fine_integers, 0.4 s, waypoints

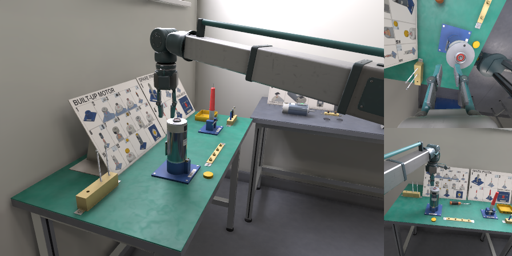R 830 -281 230, -1 0 -100, -96 -27 1, 26. Base. Camera 452 498 500, 33 -88 -35, -93 -35 2
82985,-28114,23025,24995,-18937,-63,2613,0,0,0

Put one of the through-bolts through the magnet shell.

85100,-25903,22666,19602,-24480,-81,2614,-2,1,1
